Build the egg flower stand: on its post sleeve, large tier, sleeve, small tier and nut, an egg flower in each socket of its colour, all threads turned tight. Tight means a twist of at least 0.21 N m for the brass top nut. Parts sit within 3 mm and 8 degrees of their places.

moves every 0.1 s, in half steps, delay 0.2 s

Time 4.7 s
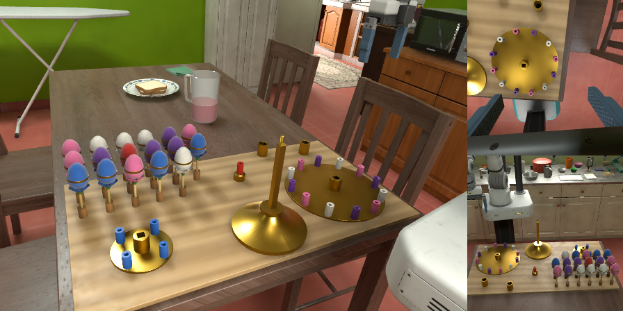C530 R589546458500600501583499556110e614446377

hold
B499500503
B497500510
B495500522
B493500537
R498500499 B490500551
R496500498 B487500565
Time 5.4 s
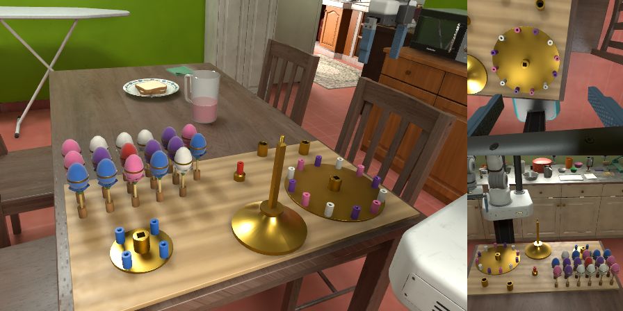C530 R588546456500600501581500558110e614446376

B485500577
B483501589
R498500499 B482501600
B481501611
R501500498500498500500 B480501619
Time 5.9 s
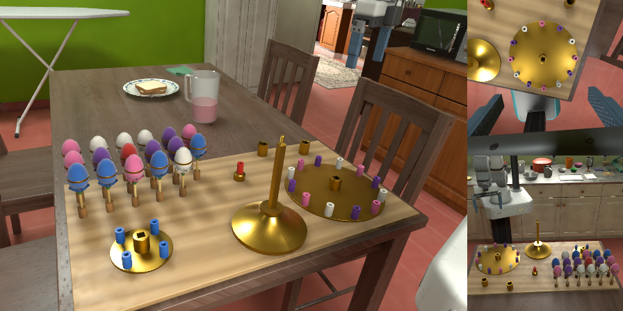C530 R574546442500600501571500571110e613446369

B480502625
B479501630
B480502633
R500500500 B482503631
B482503628
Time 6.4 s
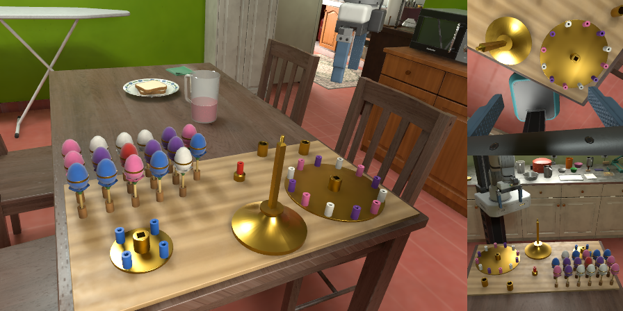C530 R557546417500600501549500587110e614446357

B481501623
B485505610
B488506601
R496502498 B488503588
B491504575
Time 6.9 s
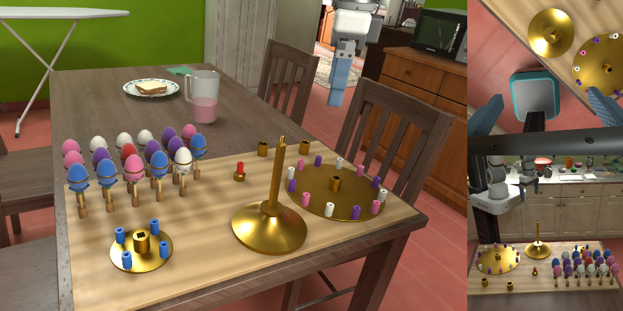C530 R543546385500600501522499597110e616446344

B494507560
R492502494 B495505544
R501500507500502500500 B497505530
R504498506 B501506521
B506507519
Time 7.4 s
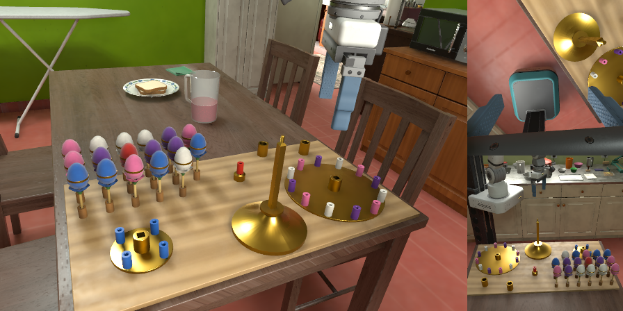C530 R539546368500600501507499600110e617446337

R500500500 B512506520
B519507523
B525507524
B530506527
B535506531
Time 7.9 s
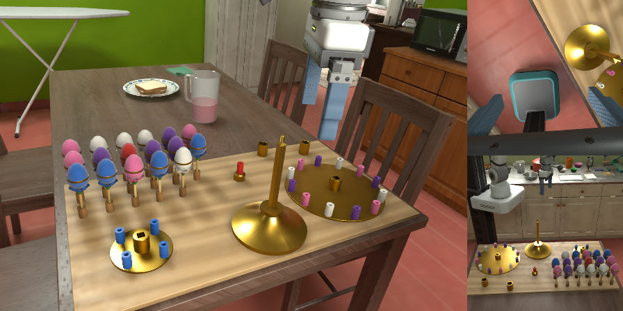C530 R529546358499600501499499600110e611446334

B540507538
R497502497 B544507545
B547507550
R500500500 B550508556
B552509560
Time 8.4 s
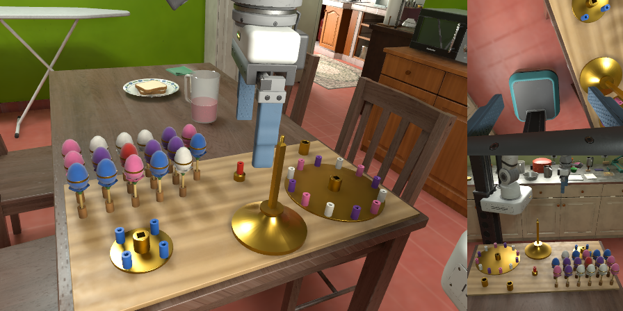C530 R506546339499600501485499599110e591446327

B553509564
B554511565
B554512564
B552512563
B550514561
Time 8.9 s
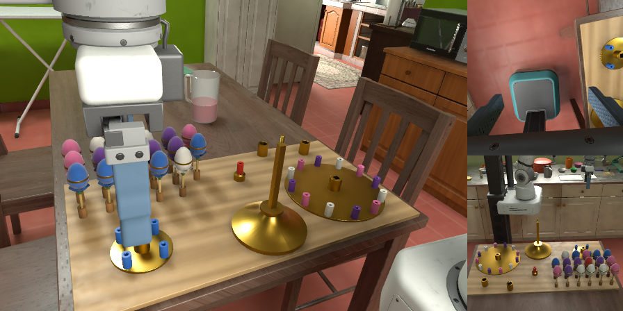C530 R478546307499600500465499594110e565446313

B549515556
B546516552
B543517547
B538518540
B533519533
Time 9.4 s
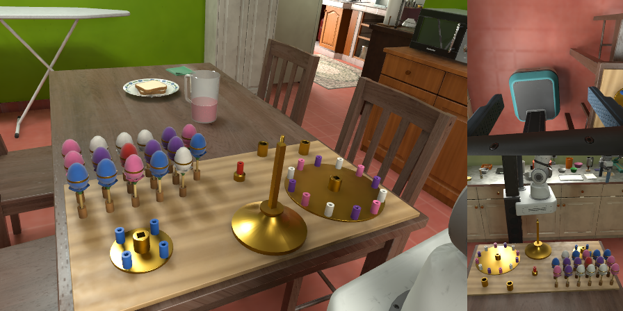C530 R459546271499600500446499584110e542446295

B529520526
B524521519
B519521512
B514522505
hold
